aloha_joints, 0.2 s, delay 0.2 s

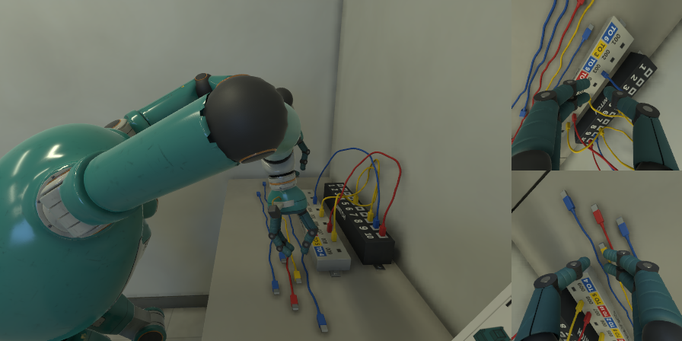R joints 147 72 -115 120 97 -76 -68, 479 -226 96, 14 -21 -97, -74 63 -24, 19, tips 0 -18 146, 12 17 147, -12 17 147. L joints 144 49 -104 82 -75 73 75, 628 73 173, 29 2 -96, 92 27 29, 19, tips 0 19 146, 12 -17 146, -12 -18 146. Torso joints 355. Base. Camera 226 -723 479, 29 90 -33, 95 -31 -1
[2.514, 0.847, -1.807, 1.423, -1.314, 1.276, 1.316, 0.15, 0.000, 0.019, 0.146, 0.012, -0.017, 0.146, -0.012, -0.018, 0.146, 2.566, 1.263, -2.013, 2.095, 1.693, -1.327, -1.192, 0.15, 0.000, -0.018, 0.146, 0.012, 0.017, 0.147, -0.012, 0.017, 0.147, 0.355, 0.000, 0.000, 0.000]

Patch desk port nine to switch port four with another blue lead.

[2.494, 0.861, -1.887, 1.463, -1.353, 1.379, 1.093, 0.15, 0.000, 0.018, 0.146, 0.012, -0.018, 0.147, -0.012, -0.017, 0.146, 2.560, 1.158, -2.040, 2.010, 1.809, -1.456, -1.438, 0.15, 0.000, -0.018, 0.146, 0.012, 0.018, 0.147, -0.012, 0.018, 0.146, 0.354, 0.000, 0.000, 0.000]
